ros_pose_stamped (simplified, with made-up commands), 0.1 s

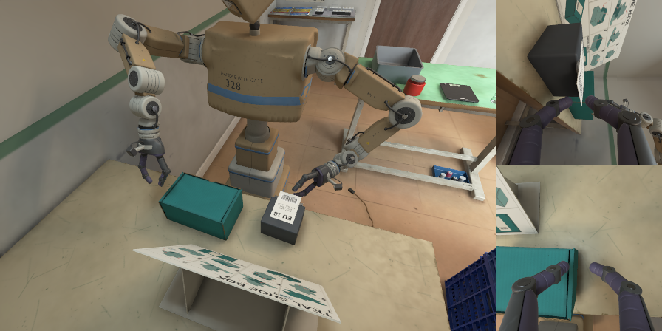R 543 -160 168, 38 7 -92, -1 -100 -8, 29, tips 0 -23 146, 0 22 147. L 361 272 77, 79 -61 -12, 10 -7 99, 18, tips 0 17 146, 0 -18 146. Base. Camera 908 323 735, -66 -27 -70, -36 93 -3
right_pose: {position: {x: 0.5431, y: -0.1595, z: 0.1678}, orientation: {x: -0.980, y: 0.015, z: -0.192, w: 0.039}}
right_gripper: {position: 0.0286}
right_thumb: {thumb_x: 0.0000, thumb_y: -0.0227, thumb_z: 0.1460}
right_index: {index_x: 0.0000, index_y: 0.0225, index_z: 0.1469}
left_pose: {position: {x: 0.3613, y: 0.2719, z: 0.0767}, orientation: {x: 0.672, y: 0.330, z: 0.292, w: 0.595}}
left_gripper: {position: 0.0181}
left_thumb: {thumb_x: 0.0000, thumb_y: 0.0169, thumb_z: 0.1463}
left_index: {index_x: 0.0000, index_y: -0.0178, index_z: 0.1465}
base: {forward: 0.0000, left: 0.0000, turn_left: 0.000}

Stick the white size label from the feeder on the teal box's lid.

right_pose: {position: {x: 0.5432, y: -0.1595, z: 0.1677}, orientation: {x: -0.980, y: 0.015, z: -0.193, w: 0.039}}
right_gripper: {position: 0.0287}
right_thumb: {thumb_x: 0.0000, thumb_y: -0.0227, thumb_z: 0.1461}
right_index: {index_x: 0.0000, index_y: 0.0233, index_z: 0.1470}
left_pose: {position: {x: 0.3793, y: 0.2654, z: 0.0770}, orientation: {x: 0.673, y: 0.331, z: 0.292, w: 0.594}}
left_gripper: {position: 0.0086}
left_thumb: {thumb_x: 0.0000, thumb_y: 0.0109, thumb_z: 0.1463}
left_index: {index_x: 0.0000, index_y: -0.0128, index_z: 0.1465}
base: {forward: 0.0000, left: 0.0001, turn_left: 0.000}
